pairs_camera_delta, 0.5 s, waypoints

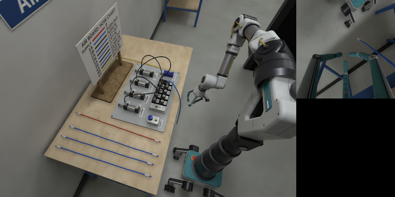R 329 34 1315, -19 50 85, -98 -6 -18, 26, tips 0 -19 199, 17 10 199, -17 10 199. Base. Camera 1841, -1 -56 -83

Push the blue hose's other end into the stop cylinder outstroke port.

position x=-68 y=+137 z=+52 rotation rx=-0.8 ry=+2.7 rz=+3.8 grip=+1 thumb thumb_x=+0 thumb_y=-1 thumb_z=+0 index index_x=+0 index_y=+0 index_z=+0 middle middle_x=-1 middle_y=+0 middle_z=+0 | base forward=+0 left=+0 turn_left=+0.0
